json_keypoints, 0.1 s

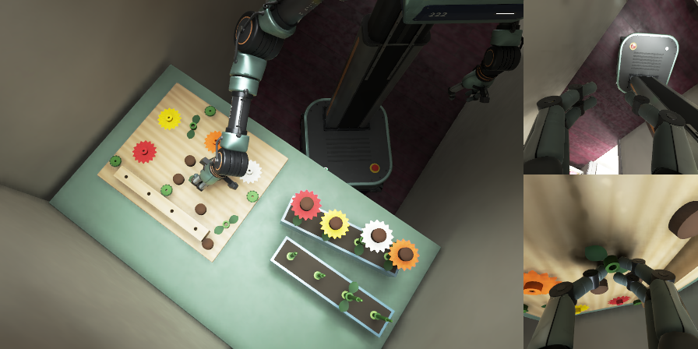R 326 -621 30, -10 -46 -88, 85 -51 16, 10, tips 0 -13 145, 12 18 147, -12 11 144. L 55 254 -12, 0 3 -100, 1 -100 -3, 39, tips 0 29 145, 12 -28 147, -12 -28 147. Base. Camera 628 -448 1168, -25 1 -97, 2 100 1
{"right": {"points": [338.7, -566.3, 136.1, 313.6, -613.3, 27.5, 339.2, -628.6, 32.5], "thumb": [0.0, -13.0, 144.6], "index": [11.5, 17.8, 146.6], "middle": [-11.5, 10.8, 144.4]}, "left": {"points": [54.1, 250.3, 107.9, 54.9, 224.0, -12.9, 54.2, 283.4, -11.2], "thumb": [0.0, 28.8, 145.4], "index": [11.5, -27.8, 146.7], "middle": [-11.5, -27.8, 146.7]}, "base": [0.0, 0.0, 0.000]}

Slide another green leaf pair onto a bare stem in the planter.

{"right": {"points": [338.5, -566.6, 141.8, 318.0, -616.3, 34.1, 335.0, -626.4, 37.4], "thumb": [0.0, -6.8, 141.8], "index": [11.5, 8.4, 143.6], "middle": [-11.5, 11.2, 144.3]}, "left": {"points": [54.3, 250.3, 107.8, 54.9, 223.9, -13.0, 54.2, 283.6, -11.3], "thumb": [0.0, 29.4, 146.1], "index": [11.5, -28.0, 147.0], "middle": [-11.5, -28.0, 147.0]}}
